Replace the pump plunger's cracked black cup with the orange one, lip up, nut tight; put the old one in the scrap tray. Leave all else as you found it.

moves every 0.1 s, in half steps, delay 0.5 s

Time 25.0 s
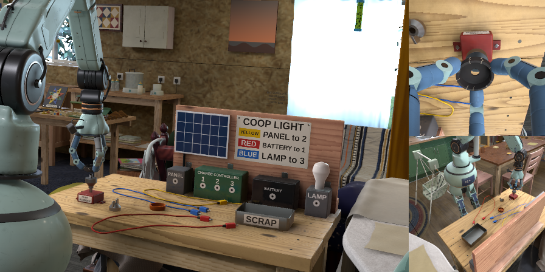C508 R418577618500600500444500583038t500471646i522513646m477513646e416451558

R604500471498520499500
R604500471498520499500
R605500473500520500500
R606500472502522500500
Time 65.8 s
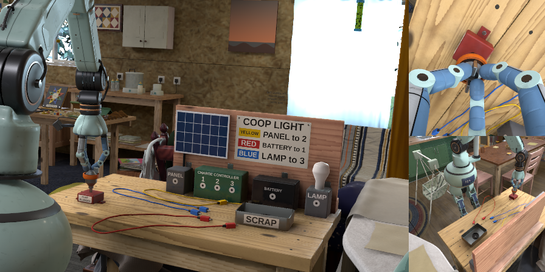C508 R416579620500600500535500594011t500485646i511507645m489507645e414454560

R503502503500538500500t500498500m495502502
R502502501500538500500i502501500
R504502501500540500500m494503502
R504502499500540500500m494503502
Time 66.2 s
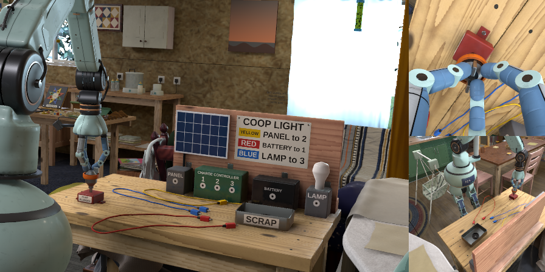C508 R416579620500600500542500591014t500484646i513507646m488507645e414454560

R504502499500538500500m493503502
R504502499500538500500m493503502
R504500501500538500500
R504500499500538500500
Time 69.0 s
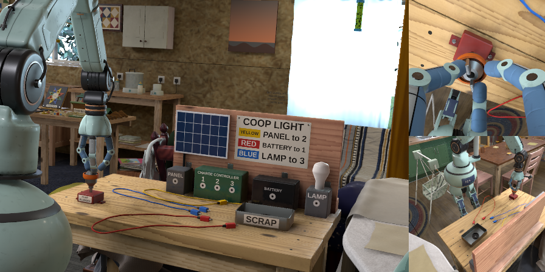C508 R419579619500600500585500447023t500479647i516509646m486513646e416454560

Rt500509496m494490500
Rt500510496m493489500
R502502501500504498500t500510496m492488500
R502500501500514498500t500511496
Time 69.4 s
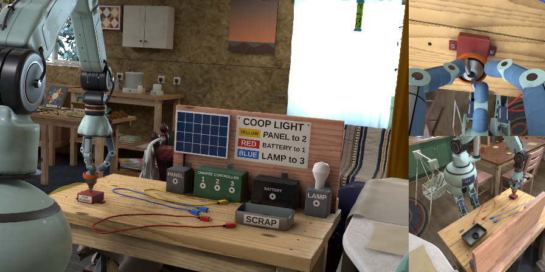C508 R419579618500600500570500429023t500478648i516509646m488514646e416453560

R502500500500526500500m491487500
R502500500500532500500t500512496m491486500
R504500499500532500500m489484499
R504500499500532500500t500513495m488483499
R502502500500532498500m487483499
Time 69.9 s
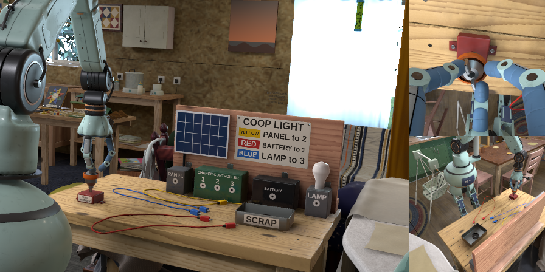C508 R419579618500600500569500427023t500478647i516509646m488514646e416453560

R502502500500534498500t500515494m485482500
R502500500500532500500
R504500499500522500500t500516493m485483500
Rt500517493
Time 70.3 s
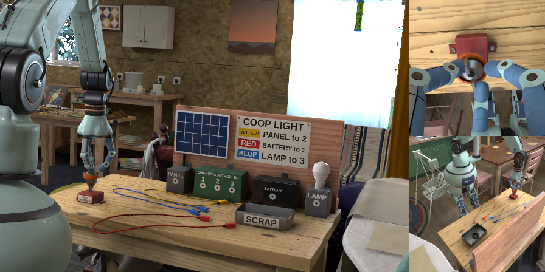C508 R419579618499600500552500415023t500477648i516509646m488514646e416453559

Rm483482500
Rt500518492m482481500
R504500501498502499500t500513493i506503500m476483500
R503502503498488499500t500500494i516509500m462490498
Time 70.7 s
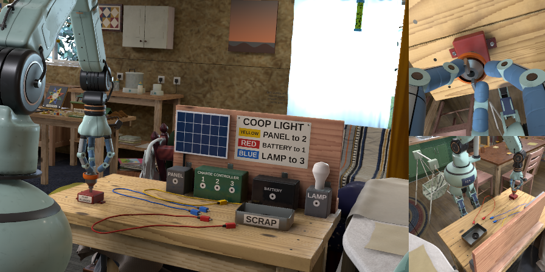C508 R419579617500600500535501406024t500477648i516509646m489514646e416452559

R503500503500474500500t500496494i516509500m458492497
R501498504500468500500t500494496m456493497
R497496505500466500500t500494498m457494497
R499496504500464500500t500492502m496506501
R501492504500464500500t500492504m516511504
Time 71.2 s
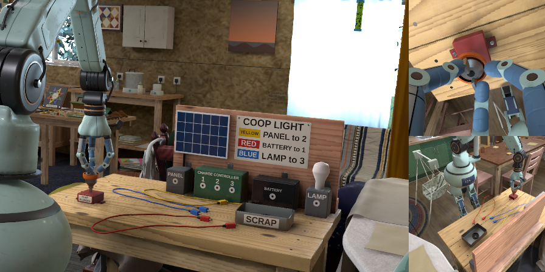C508 R419579617500600500536500407026t500477647i519511646m488514645e416453559

R500478502500478500500m521510504
R500458500500492500500t500497502m514505502
R500434498m508503500
R500416500
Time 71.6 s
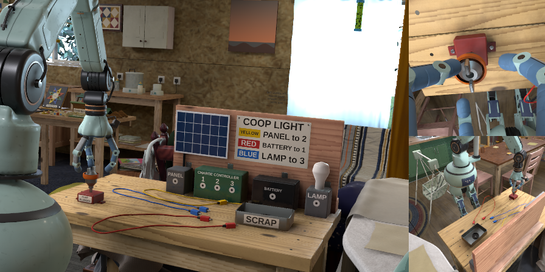C508 R419579618500600500558500419067t500469642i533519647m444506642e416453559

R500410500
R500412500m501500500
R500428500
R500448502
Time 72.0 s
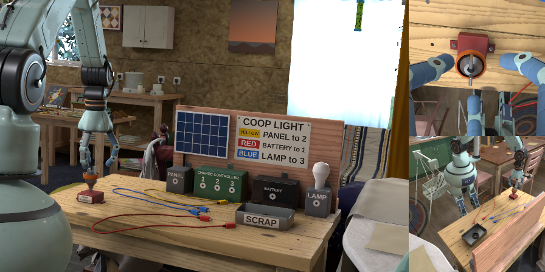C508 R420572618500600500569500428061t500462646i533519647m464518647e416448555

R500474502
hold
R500500500
hold
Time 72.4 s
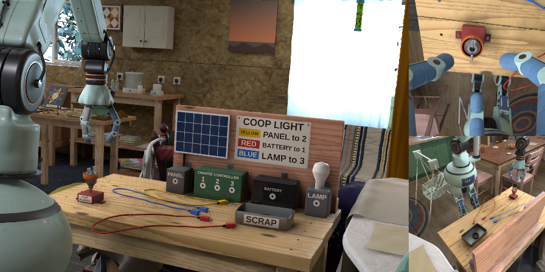C508 R420554618500600501569500428060t500462646i533519647m467519646e415440547

hold
hold
hold
hold
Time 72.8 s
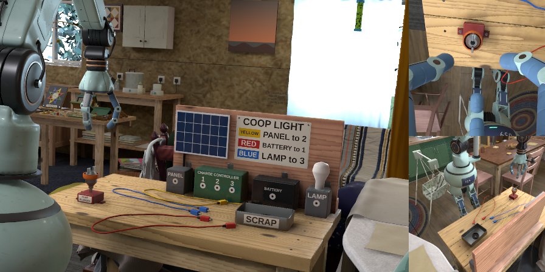C508 R420549618500600500569500428060t500462646i533519647m467519646e415439545

hold
hold
hold
hold
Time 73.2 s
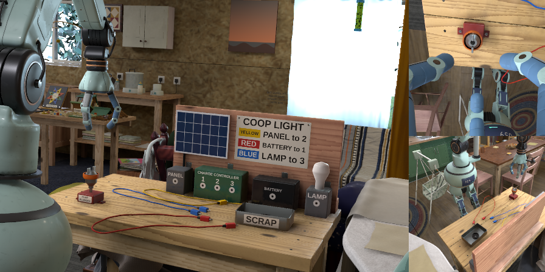C508 R420549618500600500569500428060t500462646i533519647m467519646e415439545

hold
hold
hold
hold
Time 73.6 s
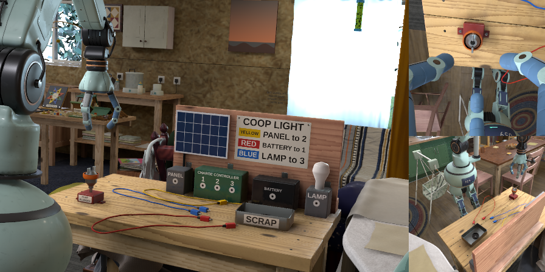C508 R420549618500600500569500428060t500462646i533519647m467519646e415439546

done
